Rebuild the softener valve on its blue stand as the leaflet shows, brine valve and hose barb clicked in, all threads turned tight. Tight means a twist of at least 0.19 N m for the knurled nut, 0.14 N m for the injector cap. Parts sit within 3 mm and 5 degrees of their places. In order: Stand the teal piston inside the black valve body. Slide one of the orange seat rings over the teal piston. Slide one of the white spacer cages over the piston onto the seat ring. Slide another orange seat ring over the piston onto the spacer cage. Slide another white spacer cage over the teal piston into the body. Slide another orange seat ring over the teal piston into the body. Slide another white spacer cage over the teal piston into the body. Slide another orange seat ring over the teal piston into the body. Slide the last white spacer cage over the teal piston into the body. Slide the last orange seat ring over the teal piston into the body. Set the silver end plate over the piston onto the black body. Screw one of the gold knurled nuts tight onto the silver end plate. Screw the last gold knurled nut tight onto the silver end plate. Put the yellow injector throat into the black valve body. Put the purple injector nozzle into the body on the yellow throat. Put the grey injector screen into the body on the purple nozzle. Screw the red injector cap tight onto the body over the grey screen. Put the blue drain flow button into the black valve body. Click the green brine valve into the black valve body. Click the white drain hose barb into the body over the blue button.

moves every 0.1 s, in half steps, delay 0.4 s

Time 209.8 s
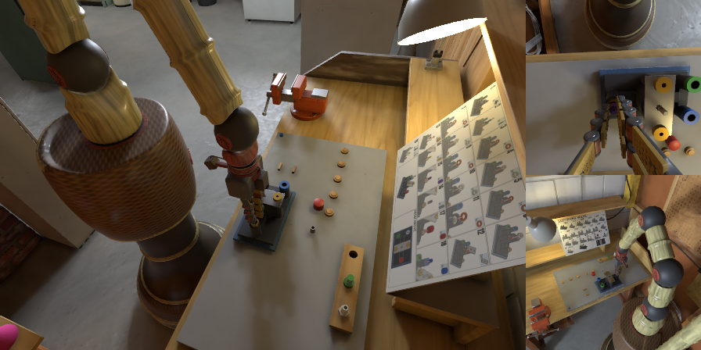C548 R480651353500600500533500595011e432493381

R497504501
hold
hold
R497498501500500500512
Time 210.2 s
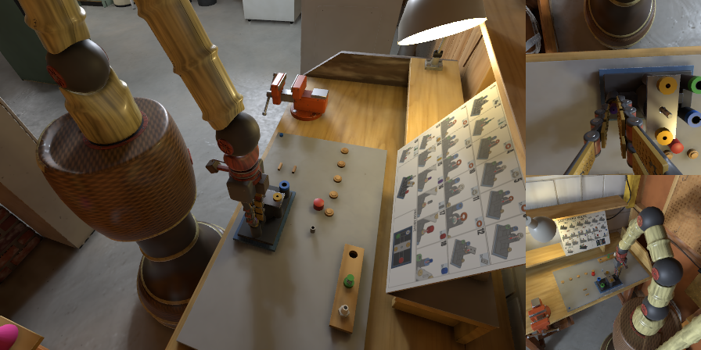C548 R480655353500600500533500595011e434495380

R497498501
hold
hold
hold
hold
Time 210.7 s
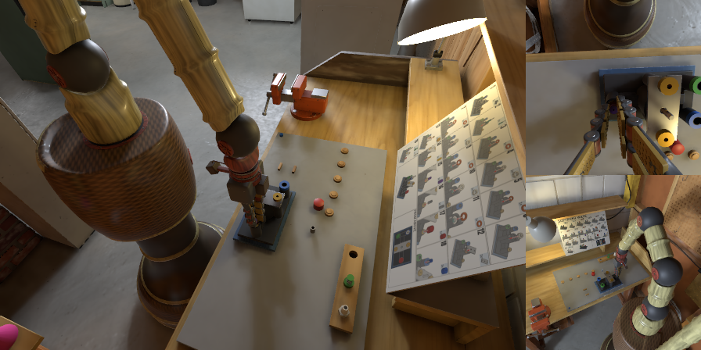C548 R480655353500600500533500595011e434496379

hold
hold
R497484501
R500474500
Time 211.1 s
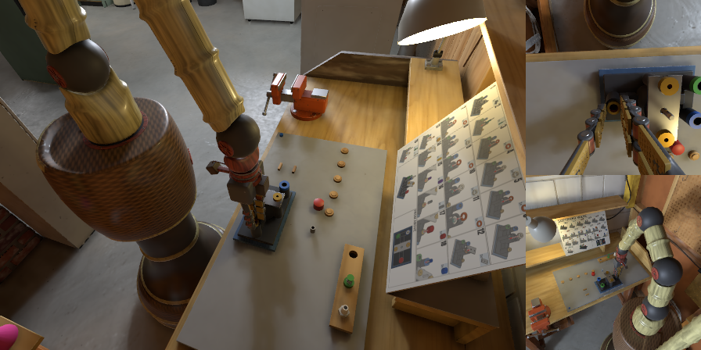C548 R480655353500600500533500595023e434496379

R511474496
R526484489
R549498482
R569512477
R580522480
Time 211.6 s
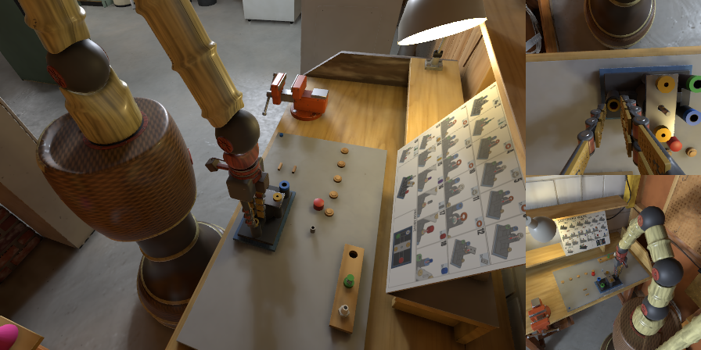C548 R480652353500600500533500595023e433494380

R583528488
R582534502
R577536513
R569534527
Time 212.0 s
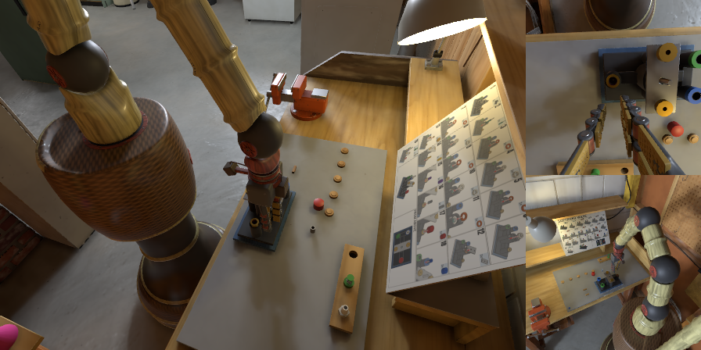C548 R493653349500600501533500595023e439498378

R556532537
R539524536
R523514532
R509504519499500497500
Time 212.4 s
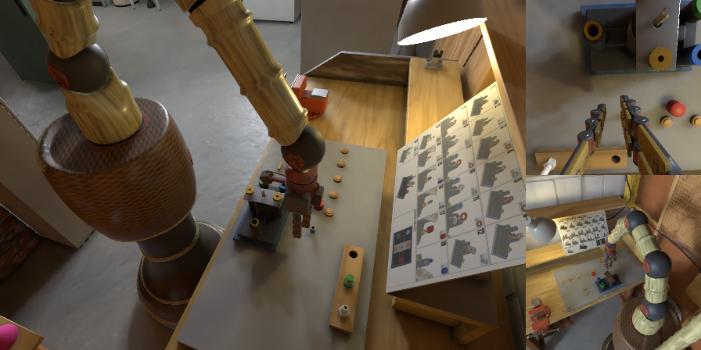C548 R509660349499600501533500595023e451509376

hold
hold
hold
R498508499
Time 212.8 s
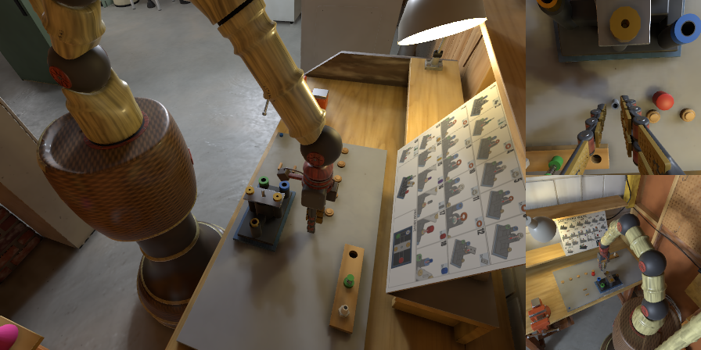C548 R519667356500600500533500595023e459515380

R498520499
R497524501
R497516501
R497506503
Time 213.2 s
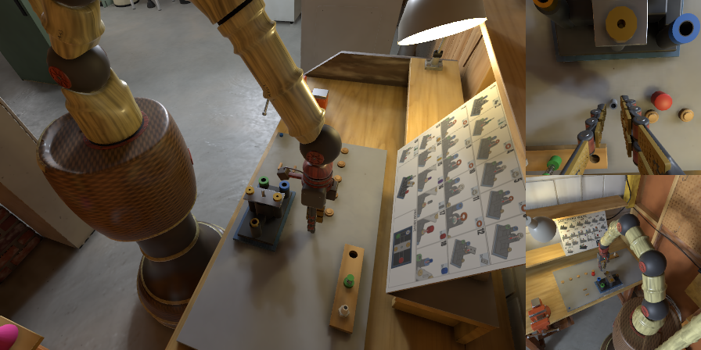C548 R519667357500600500532500595023e459515380

R497498501
hold
hold
R497496501500500500484
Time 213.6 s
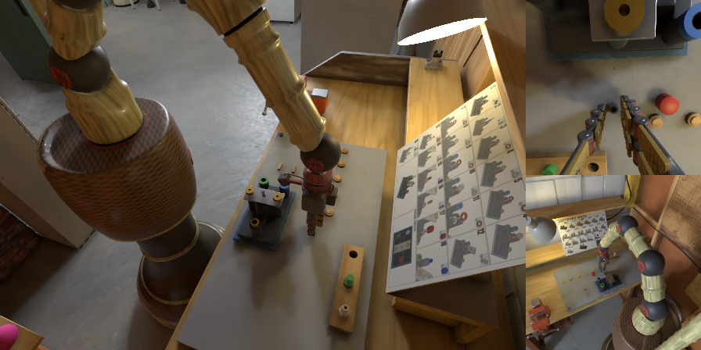C548 R519672356500600500532500595023e461518379

hold
hold
hold
hold
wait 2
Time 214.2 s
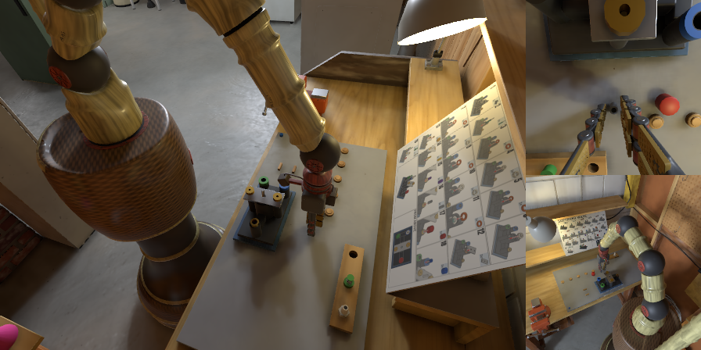C548 R519672356500600500532500595023e461519379

hold
R497498501500500500495
hold
hold
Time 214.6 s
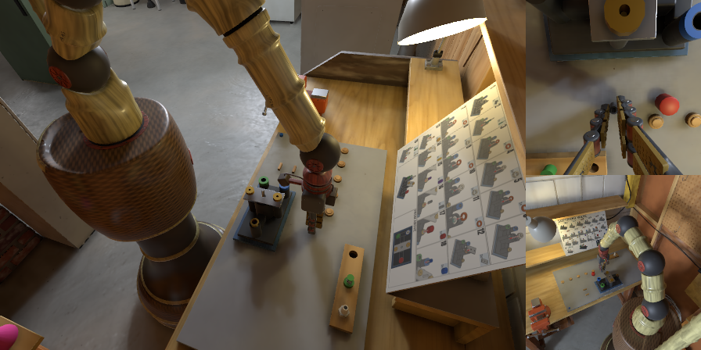C548 R519672356500600500532500595012e461519379

hold
R497496501500500500504
hold
hold
R497478501
